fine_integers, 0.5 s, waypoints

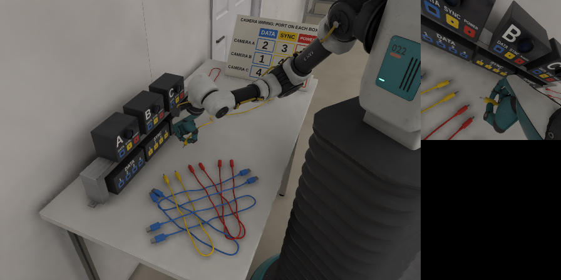R 344 -437 73, -9 23 -97, 37 -89 -25, 2, tips 18 34 106, 19 57 108, 6 45 63, -10 43 56, -22 42 51. Base. Camera 675 308 722, -38 -69 -62, -87 48 1
34433,-43712,7338,-28357,-5616,642,170,1835,3409,10626,1877,5693,10792,644,4467,6292,-1043,4257,5612,-2209,4211,5116,0,0,0

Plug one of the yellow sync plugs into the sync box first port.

35034,-42686,7079,-30037,-520,-957,0,1874,3900,10351,1947,5218,10527,642,4470,6285,-1015,4239,5611,-2129,4079,5233,-3,0,9
